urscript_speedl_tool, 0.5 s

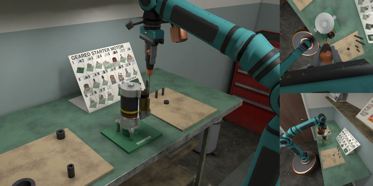R 51 310 944, 0 100 0, -43 0 90, 31. Base. Camera 654, 2 44 90, 100 -4 0

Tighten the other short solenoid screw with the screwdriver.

speedl(in_tool([0.001, 0.001, -0.015, 0.01, -0.01, -0.56]), a=5)
rq_move(205)
set_base([0.000, 0.000, 0.000])
